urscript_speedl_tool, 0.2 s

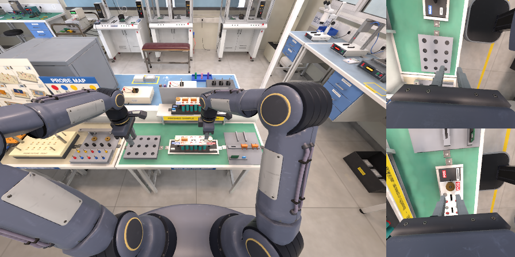R 68 571 437, 0 100 0, 0 0 -100, 25. L -272 511 368, 0 100 0, 0 0 -100, 30. Base. Head 0 50. Camera 698, 0 77 64, 100 0 0

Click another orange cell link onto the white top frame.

speedl(in_tool([0.229, 0.001, 0.031, 0.00, 0.00, 0.00]), a=5) # right
rq_move(198) # right
speedl(in_tool([0.000, 0.000, 0.000, 0.00, 0.00, 0.00]), a=5) # left
rq_move(186) # left
set_base([0.000, 0.000, 0.00])
set_head([0.00, 0.00])
